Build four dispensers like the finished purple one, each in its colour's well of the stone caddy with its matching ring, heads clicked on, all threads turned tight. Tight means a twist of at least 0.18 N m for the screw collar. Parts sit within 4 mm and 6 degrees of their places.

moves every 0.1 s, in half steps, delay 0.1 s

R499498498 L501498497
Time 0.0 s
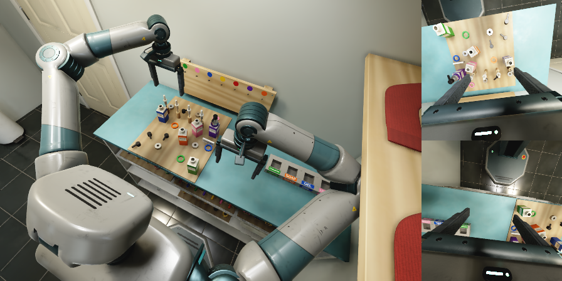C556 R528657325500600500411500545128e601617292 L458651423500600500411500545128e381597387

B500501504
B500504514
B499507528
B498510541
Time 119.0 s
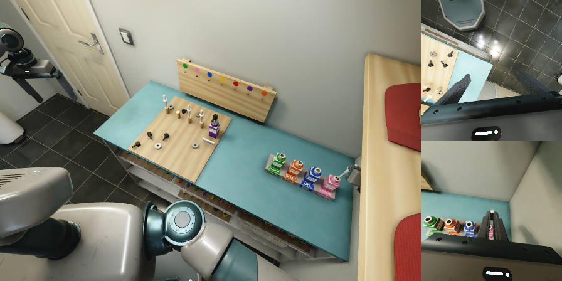C556 R650668332535564568589500454010e578630216 L342651401500600500400500490128e296597330

R496586498e502532500
R496582498e502528502 Le500504502
R496566498e503524506
R496548498e503518506
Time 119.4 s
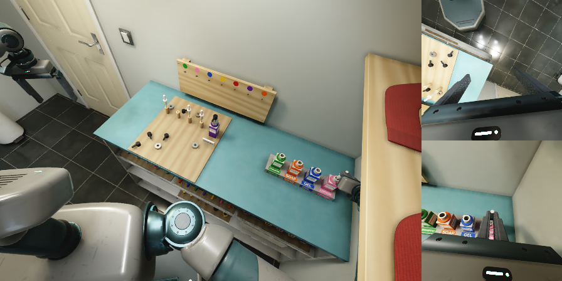C556 R650682332535564568589500454010e578635215 L342651401500600500400500490128e296597330

R498528498
hold
hold
R498498498
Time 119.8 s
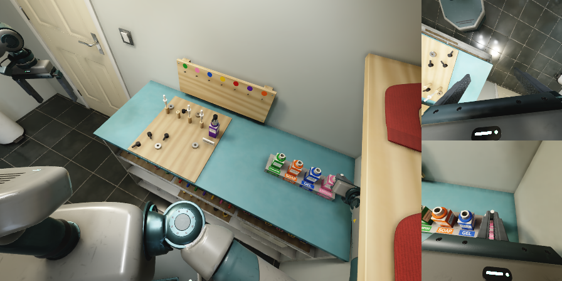C556 R649689332535564568589500454010e578638216 L342651401500600500400500490128e296597330

hold
hold
R498498498500500500524
hold
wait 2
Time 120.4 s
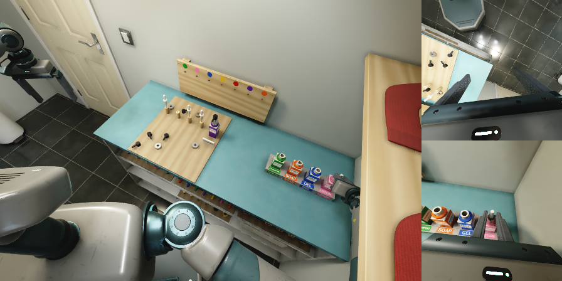C556 R649689332535564568589500454034e578638216 L342651401500600500400500490128e296597330

R498482498
R498454498
R490428501
R477412510e498466498
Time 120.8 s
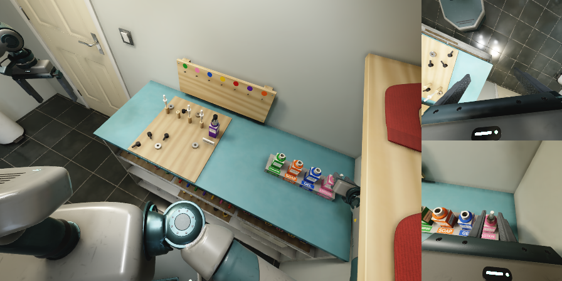C556 R650686332535564568589500454034e578635215 L342651401500600500400500490128e296597330

R449416528e502460504
R413436548e503460508
R379460569e505464510
R360478582e512478521
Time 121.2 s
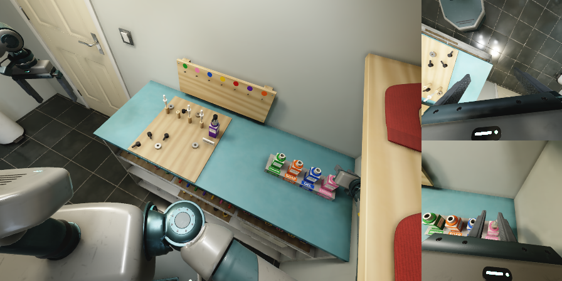C556 R641674337535565568589500454034e578629216 L342651401500600500400500490128e296597330

R350490587e521492538
R347494589e529510553
R345496588
R345494590
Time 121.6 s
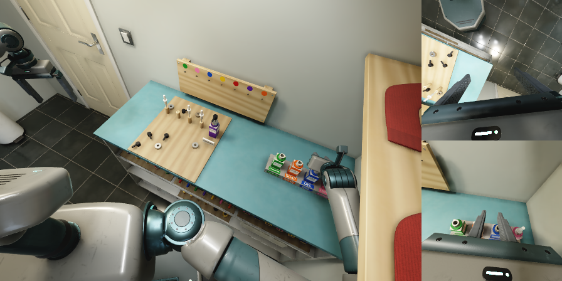C556 R617672351535565568589499454034e582629223 L342651401500600500400500490128e296597330

R345494588
R345494588
R345496588
R347496589
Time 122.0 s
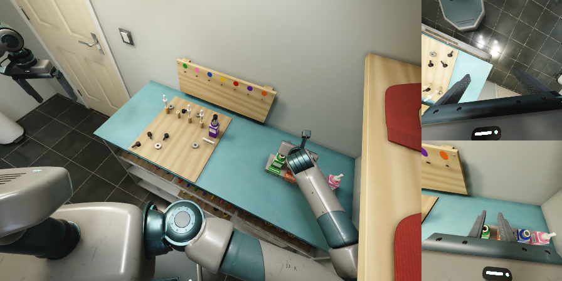C556 R596672364535564568589500454034e588631235 L342651401500600500400500490128e296597330

R347496589
R345496588
R345496588
R345496588
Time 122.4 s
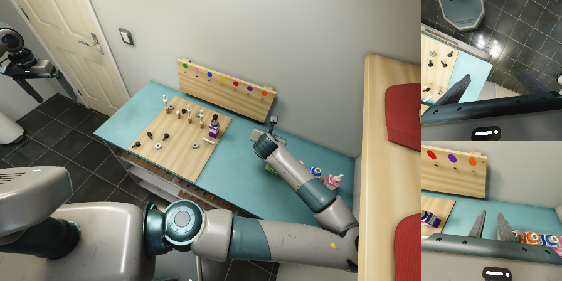C556 R568672381535564568589500454034e594632271 L342651401500600500400500490128e296597330

R345496588
R343496588
R343496588e433514727
R345496588e416506715
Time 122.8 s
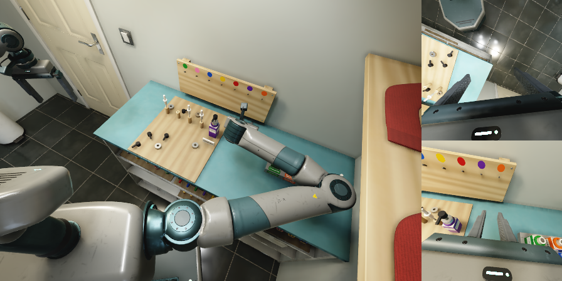C556 R547672394535564568589500454034e591634298 L342651401500600500400500490128e296597330

R345494588
R345494588
R348498585
R352504583e374502651
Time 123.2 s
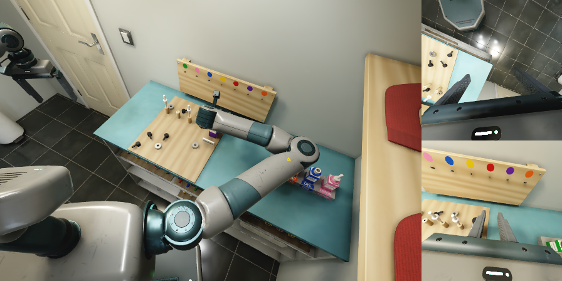C556 R519672411535564568589500454034e572636338 L341651401500600500400500490128e295597330

R369516573e384492624
R394532557e406494590
R428542538e433506558
R460542520e463516531
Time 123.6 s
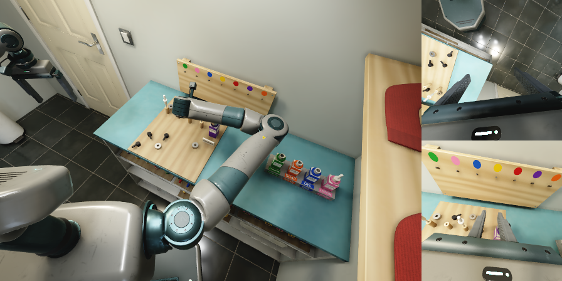C556 R500674422536564568589499454034e558635352 L341651401500600500400500490128e295597330

R483532509e481518514
R494518501e493508505
Re498504502
hold
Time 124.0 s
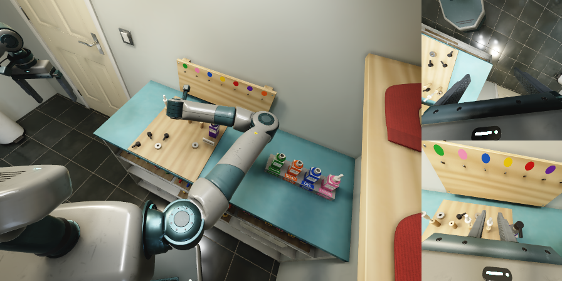C556 R495680424535564568589500454034e554637356 L341651401500600500400500490128e295597330

hold
hold
hold
hold
hold
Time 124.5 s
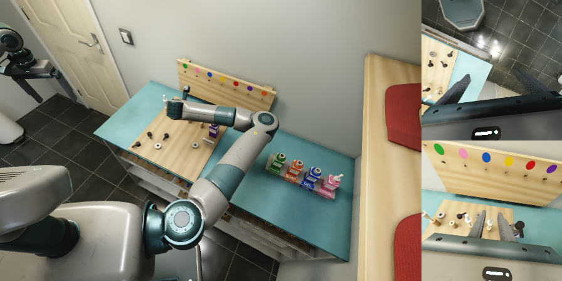C556 R495680425535564568589500454034e554637356 L341651401500600500400500490128e295597330

R502498498
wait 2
R502522498
R502544498
R502558496
R500554498
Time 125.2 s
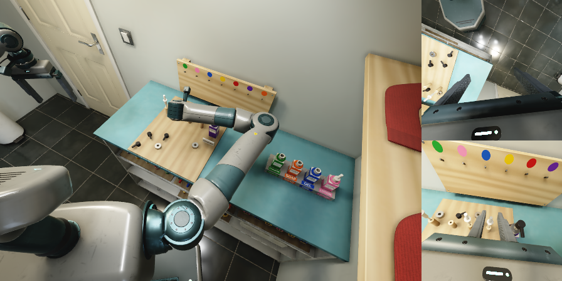C556 R496683425535564568589500454034e554638356 L341651401500600500400500490128e295597330

R500540496
hold
hold
R500500498
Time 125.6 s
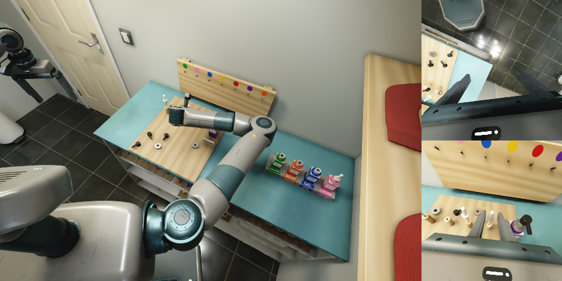C556 R496691424535564568589500454034e554643356 L341651401500600500400500490128e295597330

hold
hold
R500498498500500500474
hold
hold
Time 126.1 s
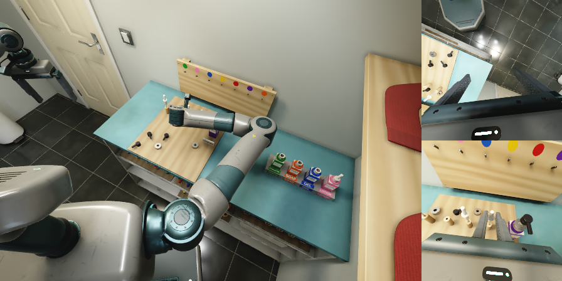C556 R496691424535564568589500454010e554643356 L341651401500600500400500490128e295597330

hold
R500484498
R500460498500500500497
R500434498
R500414498e498454504 Le504502504
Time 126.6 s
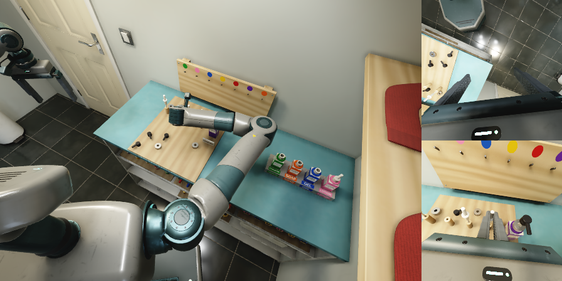C556 R496689425535564568589500454010e554642356 L341651401500600500400500490128e295597330

R500396498e498444504 Le504502504
R502378496e500422500
R511364491e505402490
R522348484e512402481
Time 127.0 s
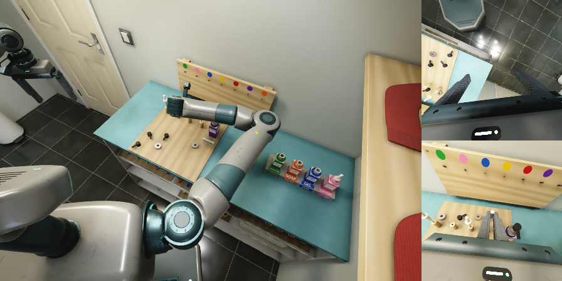C556 R496671424535564568589500455010e554629355 L341651401500600500400500490128e295597330

R543352470e532402459
R566370456e550416438
R594408440e576448414
R617450426e596490394
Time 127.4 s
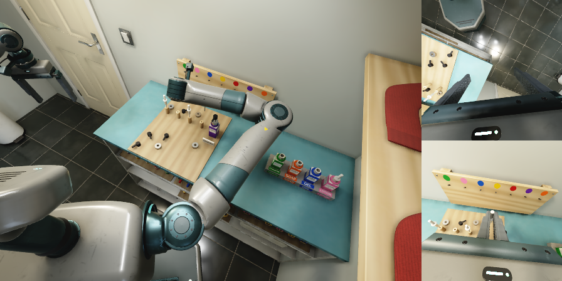C556 R503649420535564568589500455010e562615346 L341651401500600500400500490128e295597330

R634484418e605522377
R642502412e607540361
R645512409e602548347
R645514407500502500500e595554334
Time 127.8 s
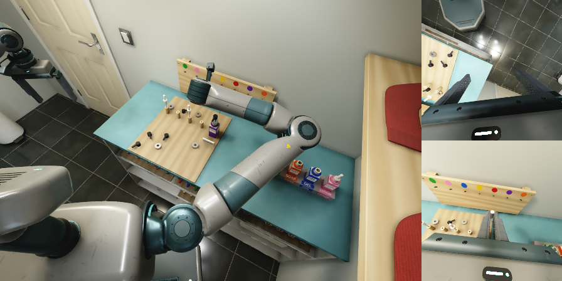C556 R521645409535564568589500455010e575617331 L341651401500600500400500490128e295597330

R643516406e582562329
R643516406
R645518407
R645516407
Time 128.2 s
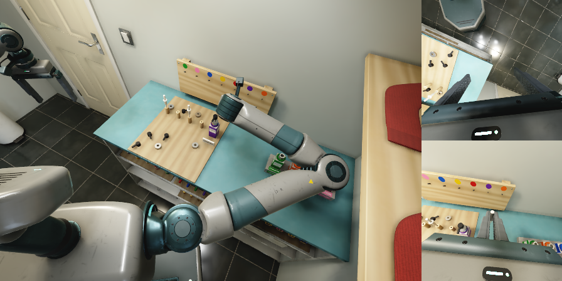C556 R545648395535564568589500454010e590627303 L342651401500600500400500490128e295597330

R645516407e519564313
R645514407e507566316
R645514407e491566329
R645516407
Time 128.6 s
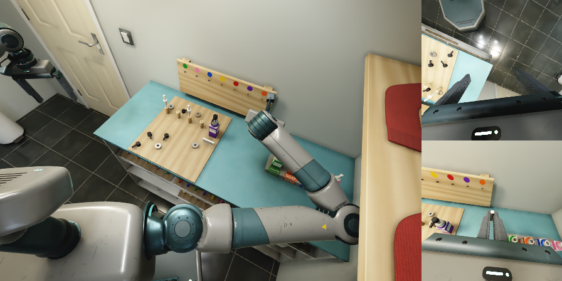C556 R569651380535564568589500454010e594637272 L342651401500600500400500490128e295597330

R645514409
R643512406e466550366
R645508407e464546386
R645504407e464540404
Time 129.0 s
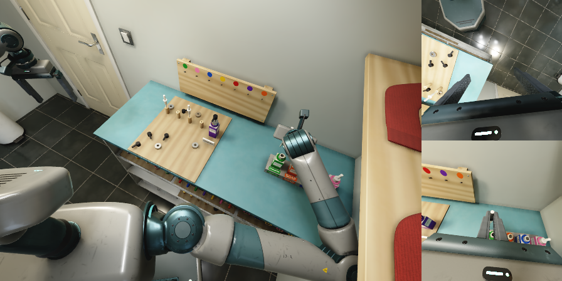C556 R595654364535565568589500454010e589649242 L342651401500600500400500490128e296597330

R643502408e467534423
R637498410e470524433
R624502419e476522454
R605510431e480516460
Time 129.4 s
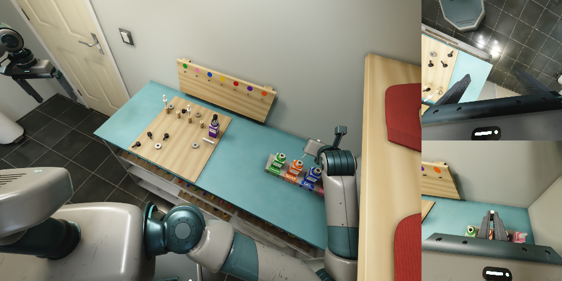C556 R615655352534565568589500454010e585653232 L342651401500600500400500490128e296597330

R575518449e486514477
R545524468
R524520482
R509512491
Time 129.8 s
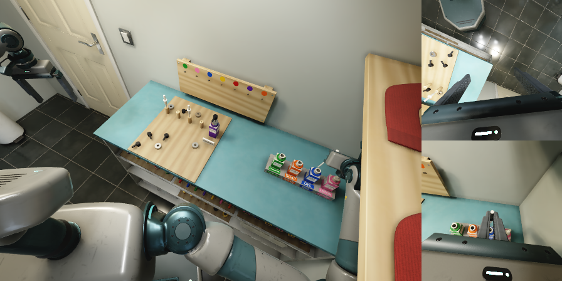C556 R630657343535564568589500454010e582655226 L342651401500600500400500490128e296597330

hold
hold
hold
hold
hold
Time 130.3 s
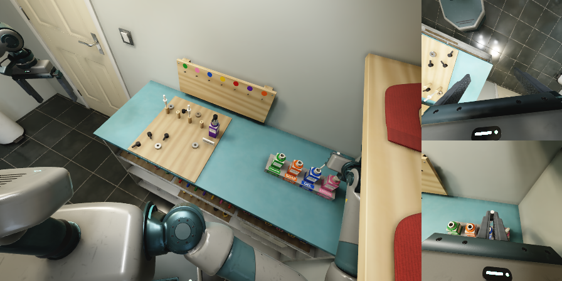C556 R631659342535564568589500454010e581656226 L342651401500600500400500490128e296597330

R496496498
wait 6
R496520498
R496542498
R498566496
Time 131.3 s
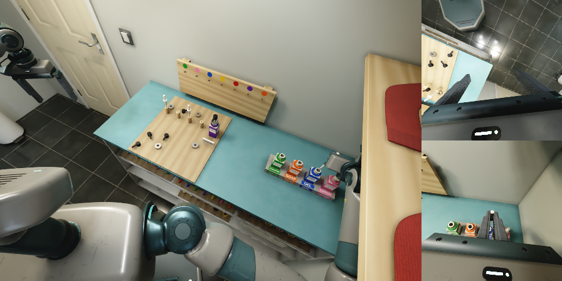C556 R631662342535564568589500454010e581657225 L342651401500600500400500490128e296597330

R498576496e483532484
R498584498e481538484
R498586498e481540486
R496586498e483534488
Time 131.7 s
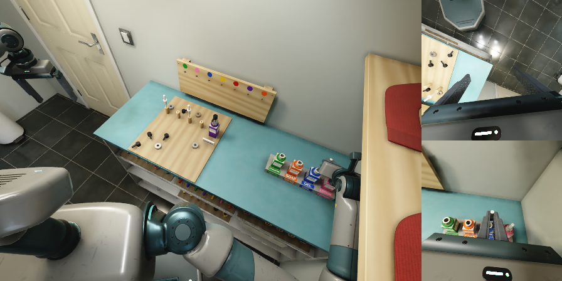C556 R631673342535564568589500454010e579661223 L342651401500600500400500490128e296597330

R496580498e483532488
R496566498e487526493
R498550498
R498528498
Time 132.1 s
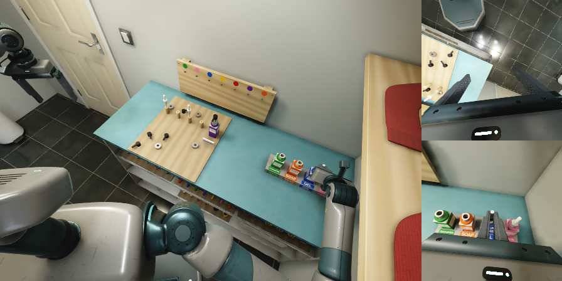C556 R631686342535564568589500454010e576666220 L342651401500600500400500490128e296597330

hold
hold
hold
hold
R498498498500500500525
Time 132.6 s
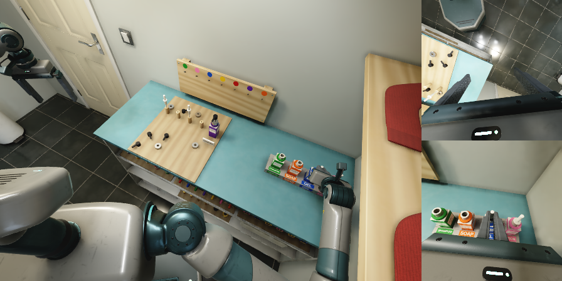C556 R631689342535564568589500454010e575668220 L342651401500600500400500490128e296597330

hold
R498498498
hold
R498482498
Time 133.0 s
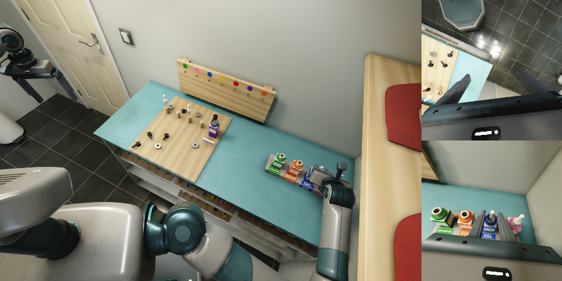C556 R631689342535564568589500454035e575668220 L342651401500600500400500490128e296597330

R498456498
R492430501
R479414508500500500500e520468518
R450418526e524470526
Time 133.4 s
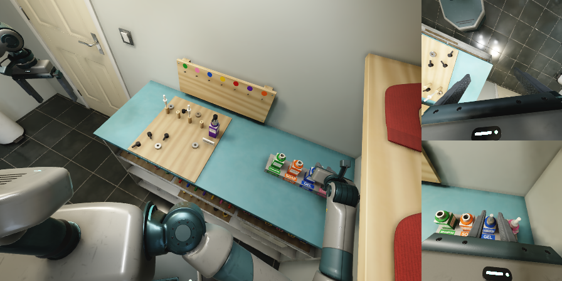C556 R630682342535564568589500454035e576665220 L342651401500600500400500490128e296597330

R415438549498500502500e529474539
R383462568496502502500e534476551
R364482580496502502500e538472566
R354494585496502502500e543468582
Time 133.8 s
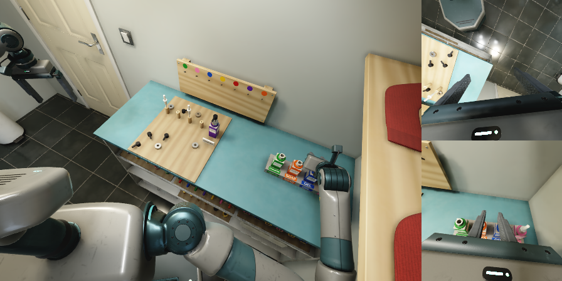C556 R614673352535566566588500453035e582660228 L342651401500600500400500490128e296597330

R350498585494502503500e547462599
R348500585494502503500e550454617
R348500587494502503500e548450637
R348502587496502504500
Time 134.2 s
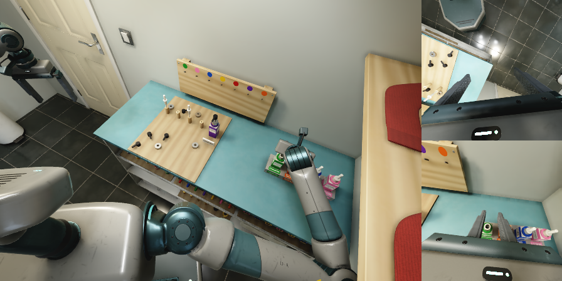C556 R590673366535569564588499452035e589653246 L342651401500600500400500490128e296597330

R348500587496502504500
R348502585496502504500
R348502585494502503500
R348502585494502503500
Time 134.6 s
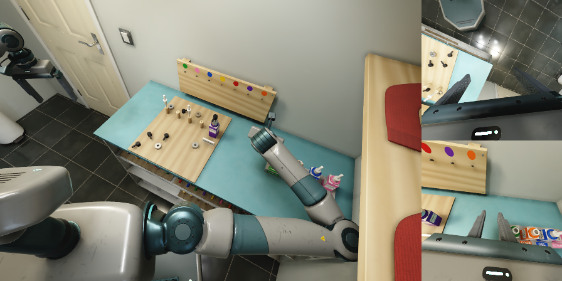C556 R566674381535571561587500451035e594641273 L342651401500600500400500490128e296597330

R348500587494502503500
R348502587495502506500
R346502586495502506500
R346502585496502504500e414428699
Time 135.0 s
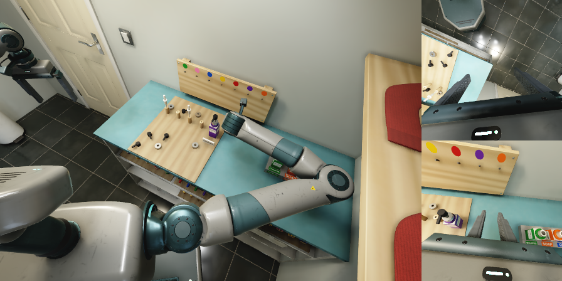C556 R545675393534573559586500450035e591630299 L342651401500600500400500490128e296597330

R346502585496502504500
R348500585494502503500
R348500585494502503500
R348500587496502504500e368464651
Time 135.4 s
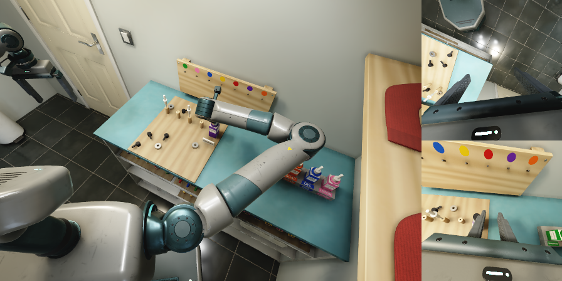C556 R518675409534576555585499448035e572618336 L341651401500600500400500490128e295597330

R348500587496502504500e363470636
R350502583496502504500e360478622
R354502581e364488606
R369506573498500504500e372496589
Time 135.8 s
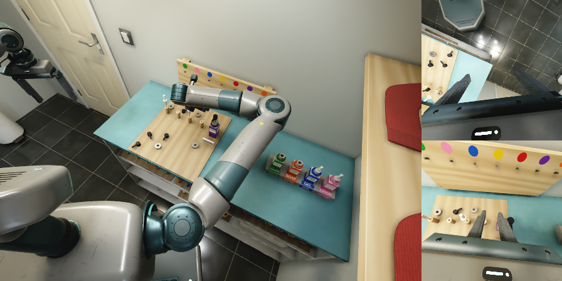C556 R494676424534578552585499447035e550614357 L341651401500600500400500490128e295597330

R390512562
R420520545
R451524528
R475522512
